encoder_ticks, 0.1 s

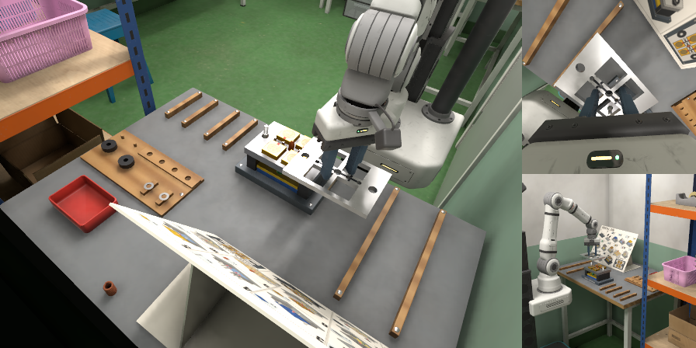R joints -8 5 122 0 53 137, 444 56 142, 0 0 -100, 78 -63 0, 37. Torso joints 393. Camera 850 153 545, -57 -36 -74, -58 81 6
1955,2100,3442,2051,2650,3607,37,393

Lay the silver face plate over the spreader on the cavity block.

2013,2070,3471,2048,2651,3552,0,393
